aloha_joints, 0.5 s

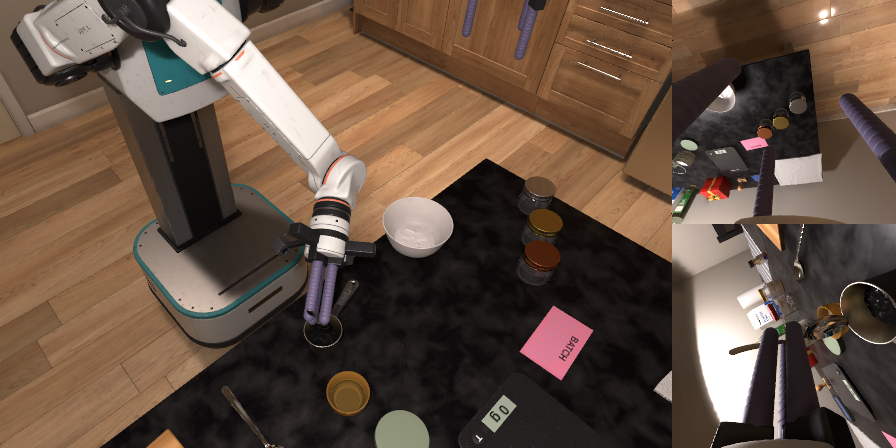R joints 125 -11 22 89 -73 -89 53, 742 -184 126, 59 -74 -34, -52 -2 -86, 12. L joints 157 14 -4 78 16 -93 21, 632 385 340, 0 0 -100, 0 100 0, 116. Torso joints 613. Camera 1046 -423 759, -49 46 -74, 68 73 0
[2.735, 0.242, -0.067, 1.357, 0.284, -1.620, 0.366, 1.00, 2.178, -0.191, 0.390, 1.561, -1.267, -1.546, 0.918, 0.10, 0.613]

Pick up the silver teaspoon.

[2.735, 0.243, -0.067, 1.361, 0.282, -1.615, 0.365, 1.00, 2.080, -0.196, 0.384, 1.524, -1.300, -1.607, 0.982, 0.08, 0.615]
